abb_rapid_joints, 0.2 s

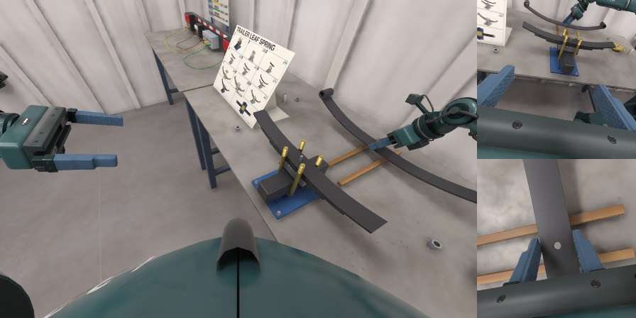R joints 65 72 -73 78 -83 55 -27, 548 -462 66, 44 23 -87, 46 -89 -1, 44. L joints 6 43 25 126 -69 85 -33, 363 230 258, 30 -89 -34, -94 -33 4, 110. Torso joints 407. Base. Head 0 48. Camera 109 -1 483, 67 0 -74, 0 -100 0
T_ROB_R: MoveAbsJ [65.3,71.7,-72.7,77.7,-82.5,55.0,-27.1], vmax, fine, tool0;
T_ROB_R: g_MoveTo 43.9;
T_ROB_L: MoveAbsJ [5.9,42.6,25.4,126.3,-68.9,85.4,-32.8], vmax, fine, tool0;
T_ROB_L: g_MoveTo 110.0;
Set_torso [406.8];
Set_base [0.0,0.0,0.0];
Set_head [-0.1,48.1];

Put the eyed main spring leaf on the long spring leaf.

T_ROB_R: MoveAbsJ [77.1,73.0,-87.3,78.9,-78.2,52.0,-27.2], vmax, fine, tool0;
T_ROB_R: g_MoveTo 33.9;
T_ROB_L: MoveAbsJ [6.0,42.8,25.8,126.3,-68.5,85.5,-32.5], vmax, fine, tool0;
Set_torso [404.4];
Set_head [-0.1,47.9];
